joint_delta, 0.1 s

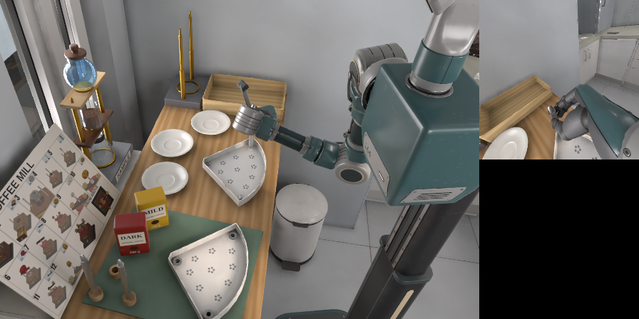R joints -11 8 26 113 -47 -105 141, 247 -516 160, 22 -70 -68, -96 -29 -1, 9, tips 16 34 123, 22 59 128, 6 56 126, -13 47 121, -28 49 110. Torso joints 894. Base. Camera 463 564 993, -12 -72 -69, -99 11 5

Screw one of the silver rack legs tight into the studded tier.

R501499501495502502502502t500498500i499501499m501502500r500503500l500503500 B500500500
